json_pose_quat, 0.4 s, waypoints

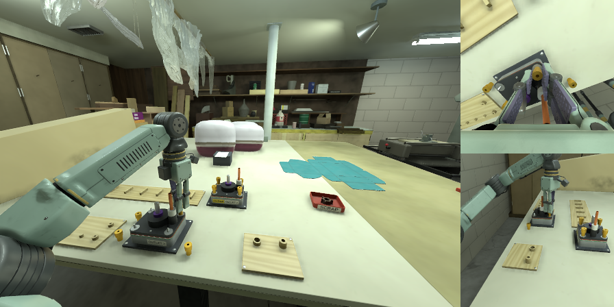R 696 -44 89, 0 0 -100, -84 -54 0, 18. Base. Camera 242 -35 377, 89 -36 -28, -37 -93 0
{"arm": {"position": [0.696, -0.044, 0.089], "rotation": [0.001, 0.877, -0.481, -0.001], "gripper": 0.018}, "base": [0.000, 0.000, 0.000]}

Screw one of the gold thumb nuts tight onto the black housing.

{"arm": {"position": [0.697, -0.043, 0.089], "rotation": [0.001, 0.859, -0.511, -0.001], "gripper": 0.013}}
